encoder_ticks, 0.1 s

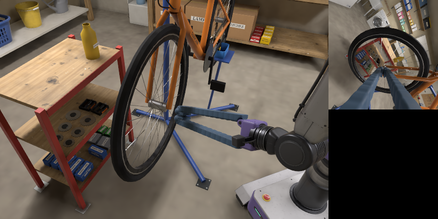R joints -17 50 116 93 -66 -79, 745 -172 975, 32 -86 -40, -29 -49 82, 0. Torso joints 197. Camera 1028 416 1581, -25 -70 -66, -94 34 0
1853,2613,3372,3107,1295,1149,0,197

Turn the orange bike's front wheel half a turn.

1841,2584,3322,3149,1295,1094,0,197
